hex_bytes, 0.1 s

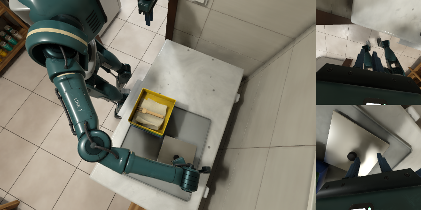R 108 726 -77, 1 100 2, 40 2 -92, 50. L -32 571 609, 0 100 -1, -37 -1 -93, 22. Base. Camera 779, 2 95 30, 100 -2 0

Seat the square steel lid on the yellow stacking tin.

8207BF7957D87EC7E28BB800800800800800800CCB800800800
